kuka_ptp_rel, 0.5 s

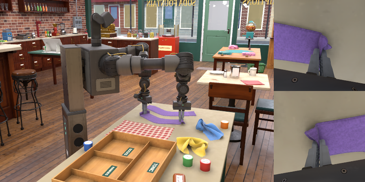R joints 97 36 -123 102 -61 0 93, 505 -290 19, -1 -1 -100, -88 47 0, 4. L joints 96 -16 -116 104 -61 -1 -145, 355 -64 19, 0 0 -100, -13 99 0, 4. Torso joints 710. Base. Camera -427 -1655 657, 40 88 -26, 91 -41 0

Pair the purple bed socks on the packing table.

R: PTP_REL {A1 4.80, A2 -0.13, A3 2.74, A4 1.23, A5 -3.94, A6 4.15, A7 1.94}
R: GRIP(0.0)
L: PTP_REL {A1 5.66, A2 2.66, A3 4.31, A4 3.19, A5 -2.15, A6 5.00, A7 0.79}
L: GRIP(0.0)
